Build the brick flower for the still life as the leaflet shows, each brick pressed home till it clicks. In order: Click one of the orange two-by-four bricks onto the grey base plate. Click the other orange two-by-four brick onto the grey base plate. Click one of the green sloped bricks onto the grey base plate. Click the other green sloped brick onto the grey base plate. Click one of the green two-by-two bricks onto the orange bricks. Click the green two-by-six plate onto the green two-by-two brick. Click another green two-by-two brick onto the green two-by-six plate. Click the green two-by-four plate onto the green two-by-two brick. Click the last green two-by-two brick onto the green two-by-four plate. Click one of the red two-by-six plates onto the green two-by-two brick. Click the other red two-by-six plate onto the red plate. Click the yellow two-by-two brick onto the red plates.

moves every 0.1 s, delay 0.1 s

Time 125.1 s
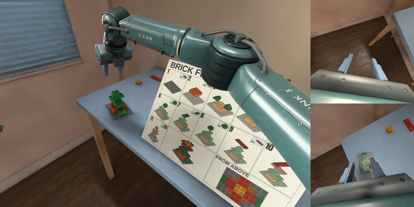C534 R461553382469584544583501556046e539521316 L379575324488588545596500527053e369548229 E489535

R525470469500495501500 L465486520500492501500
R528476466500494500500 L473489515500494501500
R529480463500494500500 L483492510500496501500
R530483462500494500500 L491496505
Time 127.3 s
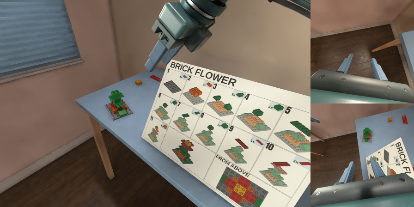C534 R503528329454581536562500578046e598511303 L361567333482588543592500539053e371548240 E489535

B500507486
B500510481
B500512476
B500514472
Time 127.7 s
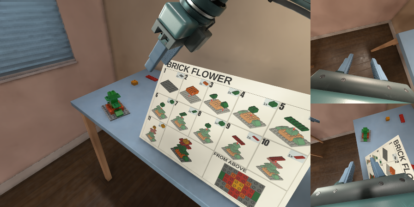C534 R503528329454581536562500578046e598511304 L361567333482588543592500539053e372548239 E489535

B499516468
B499519463
B500521459
B500523456
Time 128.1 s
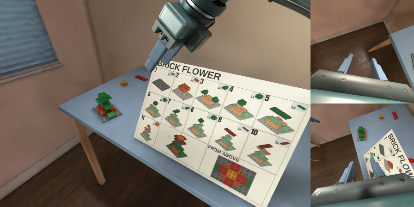C534 R503528329454581536562500578046e598511304 L361567333482588543592500539053e372548239 E489535

B500525451
B500527448
B500529444
B500531441
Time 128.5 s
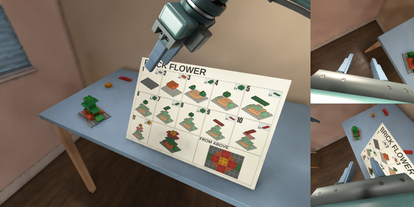C534 R503528329454581536562500578046e598511305 L361567333482588543592501539053e372548238 E489535

B501531439
B501533435
B501535432
B501536430
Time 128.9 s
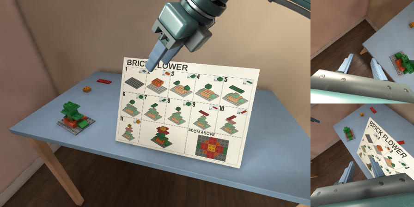C534 R503528329454581536562500578046e598511306 L361567333482589543592500539053e372548237 E489535

B501536429
B501537426
B501538425
B501539424
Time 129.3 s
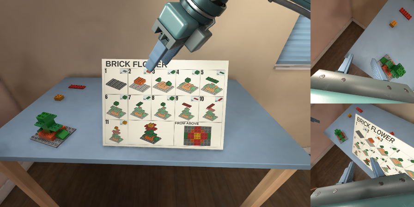C534 R503528329454581536562500578046e598511306 L361567333482589543592500539053e373548237 E489535

B501540423
B501540422
B501539423
B501540422
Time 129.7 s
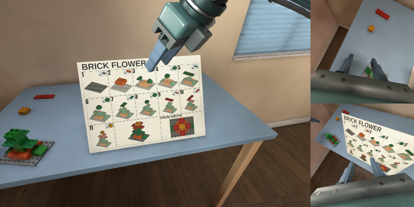C534 R503528329454581536562500578046e598511306 L361567333482589543592500539053e373548237 E489535

B501540423
B501540422
B501539424
B501538425
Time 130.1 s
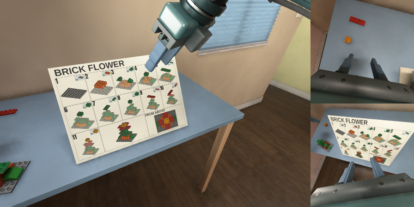C534 R503528329454581536562500578046e598511306 L361567333482589543592500539053e373548237 E489535

B501537426
B501537428
B500536430
B500535432
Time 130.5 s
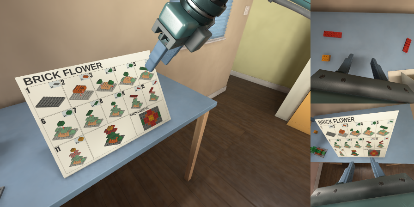C534 R503528329454581536562500578046e598511306 L361567333482589543592500539053e373548237 E489535

B501533435
B501532438
B500530440
B500529443
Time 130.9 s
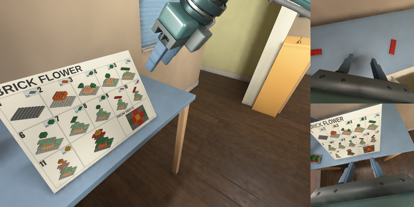C534 R503528329454581536562500578046e598511305 L361567333482589543592500539053e372548238 E489535

R500500500 B500527448
B500525451
B500523455
B500521459
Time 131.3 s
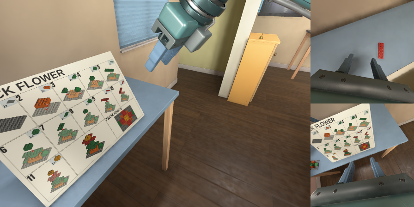C534 R503528329454581536562500578046e598511305 L361567333482589543592500539053e372548239 E489535

B500519463
B500517467
B500514472
B499512476
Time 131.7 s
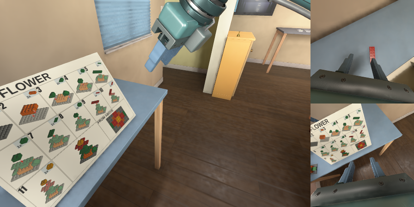C534 R503528329454581536562500578046e598511304 L361567333482589543592500539053e372548239 E489535

B499510481
B500507486
B500505491
B500503495
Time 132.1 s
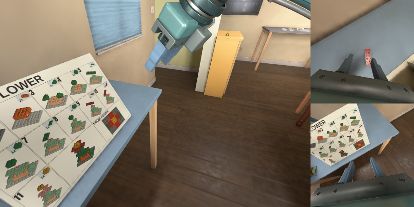C534 R503528329454581536562500578046e598511303 L361567333482588543592500539053e371548240 E489535

hold
hold
hold
E510502
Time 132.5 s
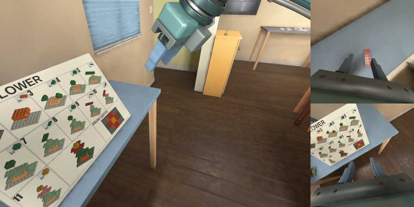C534 R503528329454581536562500578046e598511303 L361567333482588543592500539053e371548240 E489535

E534505
E568509
E598513
E614515
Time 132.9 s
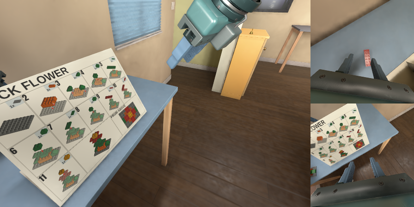C536 R521527328461581544575500566046e610510285 L382567356489588545598500522053e375547263 E499536

E613515
E593513
E559508
hold
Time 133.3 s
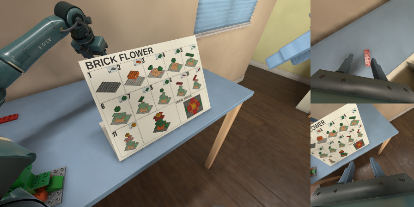C539 R564526310484581556596500526046e625509233 L452565397511588545597500477053e405546317 E525540

hold
hold
hold
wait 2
L504508500500497500500
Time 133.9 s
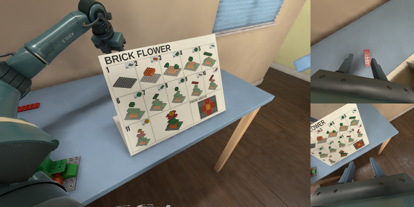C540 R569526306488581557598500520046e625509225 L463565400513588545596500470053e411546323 E529540

L508517501500493500500
L514530502499489500500
L519540502499485500500
L520545502499484500500
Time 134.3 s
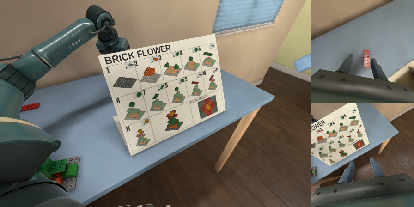C540 R569526306488581557598500520046e625509225 L467575401508589545599500483053e414550325 E529540

L518543501500486500500
L512535501500490500500
L506524501500495500500
L501514500
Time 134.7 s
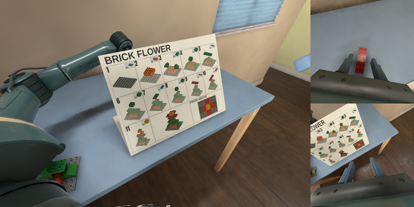C540 R569526306488581557598500520046e625509225 L473591401500589545600500500053e419555326 E529540

L500507500
L500503500
hold
hold
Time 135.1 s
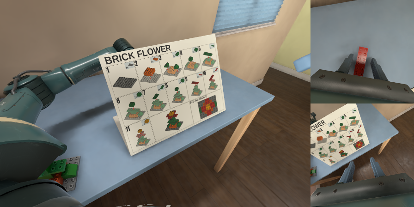C540 R569526306488581557598500520046e625509225 L474595401499589546600500502053e419556326 E529540

hold
L500505500500500500493
L500511499
L500514499
L500512499
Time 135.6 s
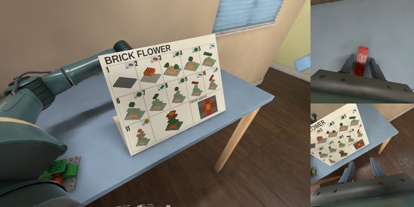C540 R569526306488581557598500520046e625509225 L474598401499589545600500502046e419557326 E529540

L500507500
hold
hold
L500500500500500500460
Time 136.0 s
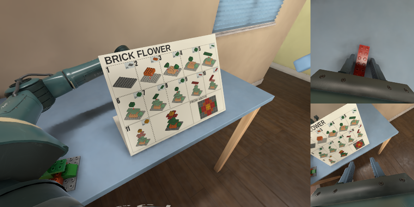C540 R569526306488581557598500520046e625509225 L474600401499589546600500502046e419558326 E529540

L500500500500500500460
L500500500500500500461
hold
hold
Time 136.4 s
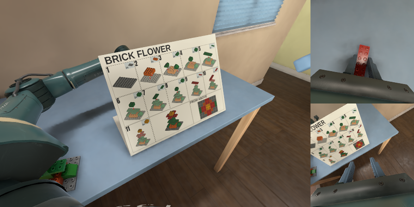C540 R569526306488581557598500520046e625509225 L474600401499589546600500502031e419558326 E529540

hold
L500491500
L499481500500501500500
L496470500500506500500
L493464501500511500500
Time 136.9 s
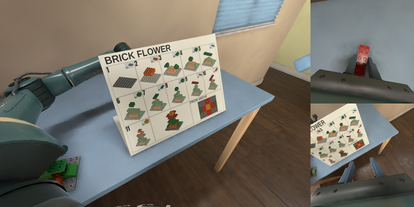C540 R569526306488581557598500520046e625509225 L474597401499589546600500501031e419557326 E529540

L490469501500515500500
L488477501499518500500
L488480502500519499500
L489482502500517499500
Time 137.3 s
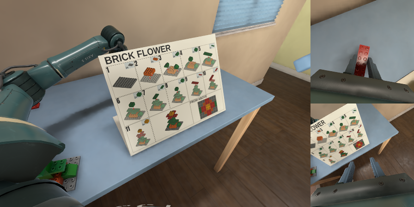C540 R569526306488581557598500520046e625509225 L470583401509589544598500480031e414552324 E529540

L491487501500513500500
L494492500500509500500
L497496500
L499498500500501500500
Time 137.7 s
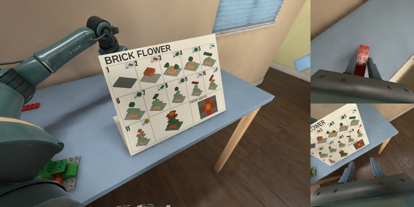C540 R569526306488581557598500520046e625509225 L466578402518589541592500460031e411549323 E529540

hold
hold
B499500500
B493501501
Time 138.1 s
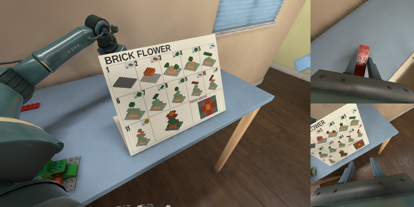C540 R569526306488581557598500520046e625509225 L466577402519589541591500459031e411549322 E529540

B480503504
B466505506
B454507508
B446508510
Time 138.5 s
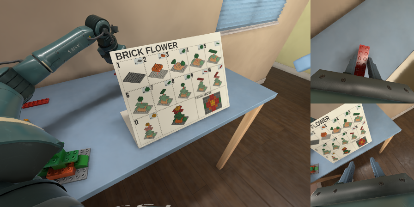C540 R569526306488581557598501520046e625509225 L466577402519589541591500459031e411549322 E529540

L500500500 B441509511
B441509511
B445508510
B452507509
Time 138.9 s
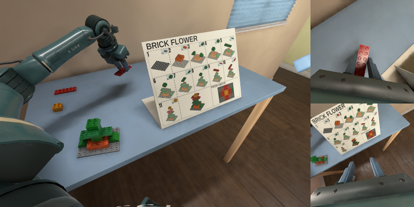C539 R569526306488581557598500520046e627509227 L466577402519589541591500459031e413549326 E529540

B462506507
B474504505
B488502503
B496502501
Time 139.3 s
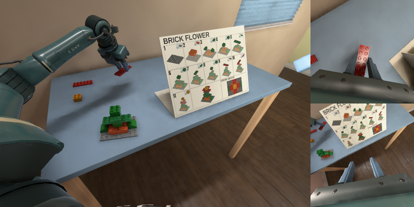C539 R569526306488581557598500520046e625509226 L466577402519589541591499459031e412549324 E529540

B496507501
B491514503
B485520505
B480525506
